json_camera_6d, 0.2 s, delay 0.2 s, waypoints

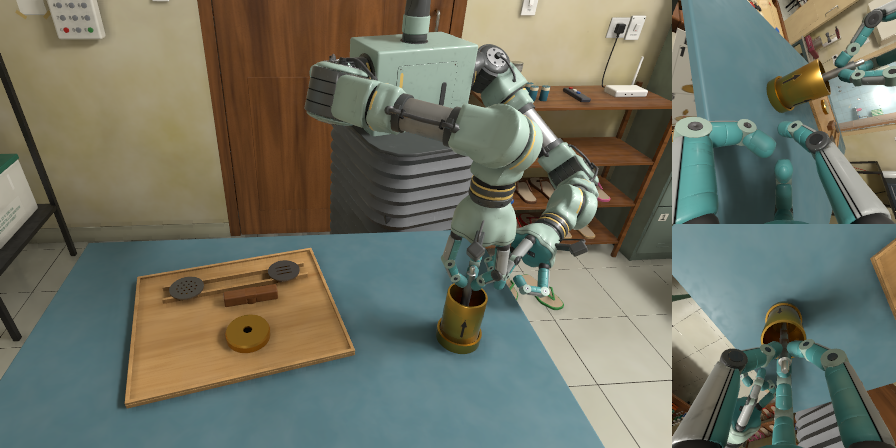R 217 87 718, -1 83 55, -60 -45 66, 7, tips 0 -11 146, 11 6 146, -10 6 146. L 306 110 830, -72 61 -32, -25 -66 -71, 9, tips 0 0 147, 16 -9 108, -16 -10 109. Base. Camera 1402, 1 -83 -55
{"right": {"position": [0.217, 0.087, 0.718], "rotation": [-0.801, 0.322, -0.505, -0.599, -0.446, 0.665], "gripper": 0.007, "thumb": [0.000, -0.011, 0.146], "index": [0.011, 0.006, 0.146], "middle": [-0.010, 0.006, 0.146]}, "left": {"position": [0.306, 0.110, 0.830], "rotation": [0.647, 0.429, -0.630, -0.247, -0.664, -0.706], "gripper": 0.009, "thumb": [0.000, 0.000, 0.147], "index": [0.016, -0.009, 0.108], "middle": [-0.016, -0.010, 0.109]}, "base": [0.000, 0.000, 0.000]}

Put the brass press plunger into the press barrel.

{"right": {"position": [0.217, 0.089, 0.720], "rotation": [-0.803, 0.318, -0.504, -0.596, -0.449, 0.666], "gripper": 0.015, "thumb": [0.000, -0.015, 0.146], "index": [0.015, 0.008, 0.146], "middle": [-0.014, 0.008, 0.146]}, "left": {"position": [0.306, 0.110, 0.830], "rotation": [0.647, 0.429, -0.630, -0.248, -0.663, -0.706], "gripper": 0.009, "thumb": [0.000, -0.001, 0.146], "index": [0.016, -0.009, 0.109], "middle": [-0.016, -0.010, 0.109]}, "base": [0.000, 0.000, 0.000]}
